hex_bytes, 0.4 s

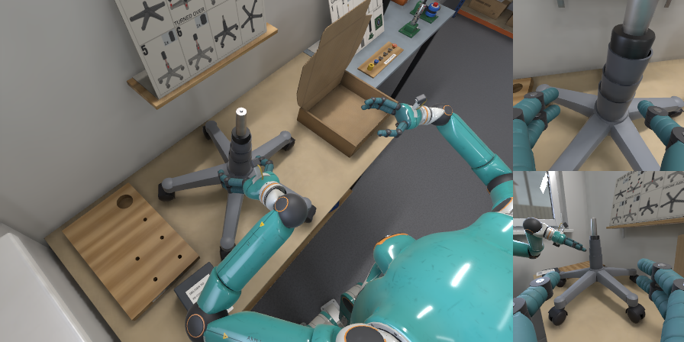R 397 669 599, -98 -9 -19, -19 0 98, 95, tips 0 -57 146, 12 55 147, -12 55 147. L 0 693 423, -45 50 74, 85 0 52, 96, tips 0 57 145, 12 -56 146, -12 -56 147. Base. Camera 943, 5 86 51, 100 -6 0

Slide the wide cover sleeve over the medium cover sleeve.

8008008008008008003ED8008008008008008008008008007F55D27BE91880275A3B0800800800800800800800800800800800800
